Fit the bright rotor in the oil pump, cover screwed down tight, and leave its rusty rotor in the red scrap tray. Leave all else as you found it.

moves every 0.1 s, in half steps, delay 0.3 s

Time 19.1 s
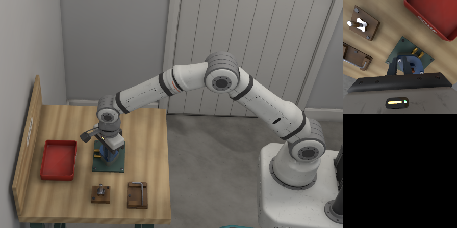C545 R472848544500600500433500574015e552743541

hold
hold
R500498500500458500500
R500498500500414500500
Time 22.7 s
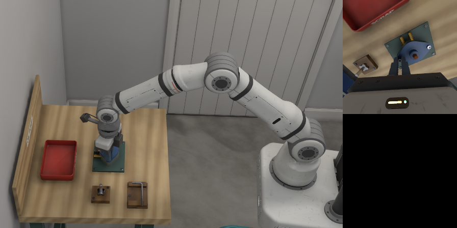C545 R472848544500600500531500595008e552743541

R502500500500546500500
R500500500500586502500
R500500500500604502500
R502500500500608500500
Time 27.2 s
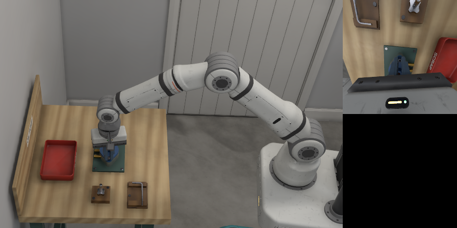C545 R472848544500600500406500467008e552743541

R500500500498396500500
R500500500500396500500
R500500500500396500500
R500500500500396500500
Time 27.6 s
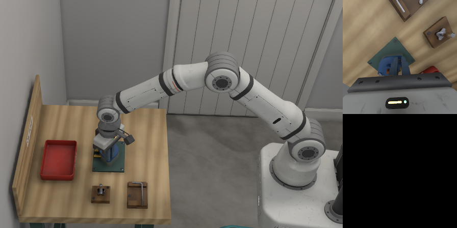C545 R472848544500600500456500410008e553743541

R500500500500394500500
R500500500500394500500
R500500500500396500500
R500500500500396500500
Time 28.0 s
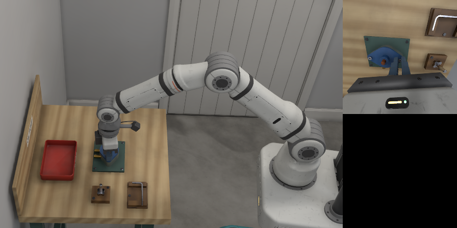C545 R472848544500600500530500405008e553743541

R500500500500396500500
R500500500500396500500
R500500500500394500500
R500500500500394500500
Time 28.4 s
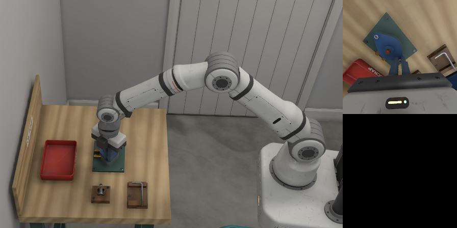C545 R472848544500600500588500453008e553743541

R500500500500396500500
R500500500500396500500
R500500500498396500500
R500500500498400500500
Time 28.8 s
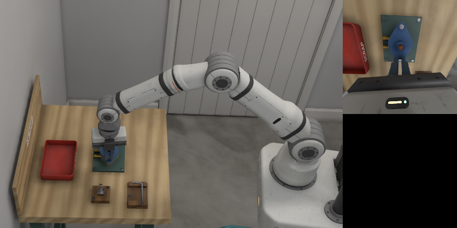C545 R472848544500600500593500537008e553743541

R500500500500418500500
R500500500500442500500
R500500500500464500500
R500500500500480500510
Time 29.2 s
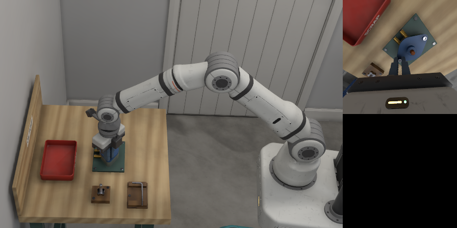C545 R472848544500600500553500585008e553743541

R500500500500490500507
hold
hold
R500498500500508500500
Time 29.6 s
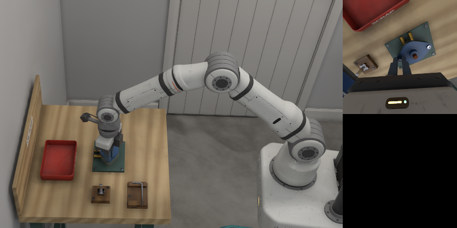C545 R472848544500600500531500595016e552743541

R500498500500546500500
R502500500500586500500
R502500500500606500500
R500500500500608500500
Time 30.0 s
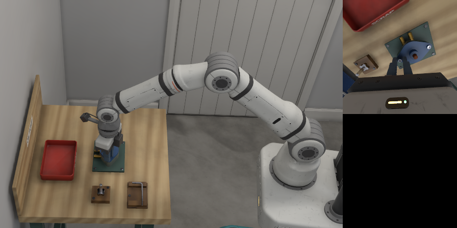C545 R472848544500600500535500594015e552743541

R500500500502608500500
R500500500502610500500
R500498500500610500500
R500498500500610500500
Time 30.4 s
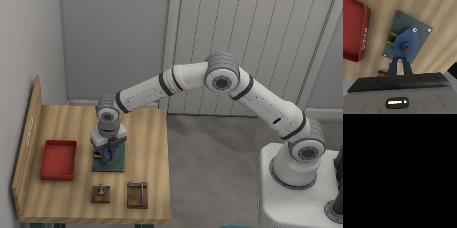C545 R472848544500600500590500543015e553743541

R500500500500610500500
R500500500500610500500
R502500500500610500500
R502500500502608500500
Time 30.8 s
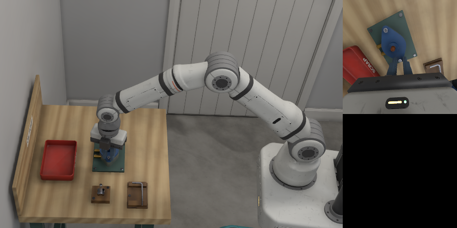C545 R472848544500600500594500465015e553743541

R500500500502608500500
R500498500500610500500
R500498500500610500500
R500500500500610500500
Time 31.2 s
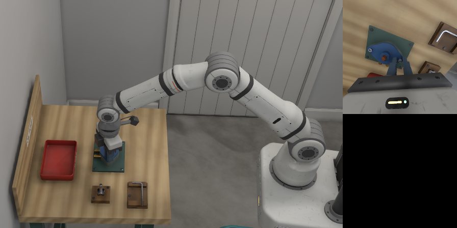C545 R472848544500600500540500408015e553743541

R500500500500608500500
R500500500500610500500
R500498500500610500500
R502500500500610500500
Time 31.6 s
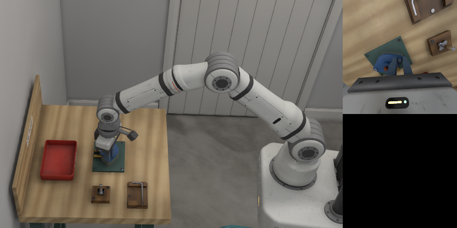C545 R472848544500600500452500412015e552743541

R502500500500608500500
R500500500502608500500
R500498500502610500500
R500500500500610500500
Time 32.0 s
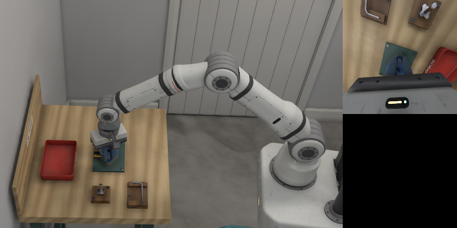C545 R472848544500600500406500465015e552743541

R500500500500610502500
R500500500500602500500
R500498498500564500500
R500498500500524500500
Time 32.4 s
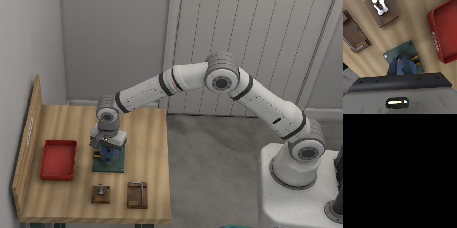C545 R472848544500600500410500543015e552743541

hold
R500500500500500500485
hold
hold
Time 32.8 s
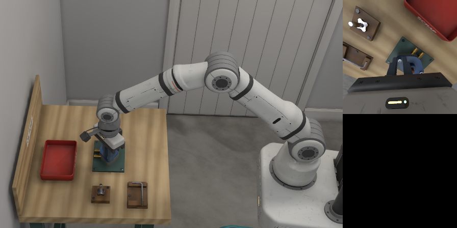C545 R472848544500600500433500574015e552743541

hold
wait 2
R500500500500456500500
R500500500500414500500
R500500500500398500500
